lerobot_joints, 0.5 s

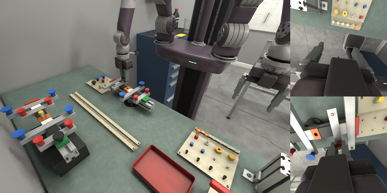R joints 5 21 35 105 1 20 -6, 390 -219 107, -1 0 -100, 1 -100 0, 21. L joints 35 5 27 112 0 36 -35, 320 370 219, 0 1 -100, 0 -100 -1, 94. Torso joints 741. Base. Camera 837 317 501, -61 -51 -61, -66 75 3
{"right_j1.pos": 5.4, "right_j2.pos": 20.7, "right_j3.pos": 34.9, "right_j4.pos": 104.5, "right_j5.pos": 0.6, "right_j6.pos": 20.3, "right_j7.pos": -6.5, "right_grip.pos": 23, "left_j1.pos": 34.8, "left_j2.pos": 4.6, "left_j3.pos": 26.9, "left_j4.pos": 111.9, "left_j5.pos": -0.4, "left_j6.pos": 36.2, "left_j7.pos": -34.5, "left_grip.pos": 100, "t1.pos": 741.0, "forward.pos": 0.0, "left.pos": 0.0, "turn_left.pos": 0.0}

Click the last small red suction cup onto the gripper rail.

{"right_j1.pos": 5.4, "right_j2.pos": 20.5, "right_j3.pos": 34.7, "right_j4.pos": 104.6, "right_j5.pos": 0.5, "right_j6.pos": 20.6, "right_j7.pos": -6.3, "right_grip.pos": 39, "left_j1.pos": 34.8, "left_j2.pos": 4.7, "left_j3.pos": 26.9, "left_j4.pos": 111.9, "left_j5.pos": -0.4, "left_j6.pos": 36.2, "left_j7.pos": -34.5, "left_grip.pos": 100, "t1.pos": 741.0, "forward.pos": 0.0, "left.pos": 0.0, "turn_left.pos": 0.0}
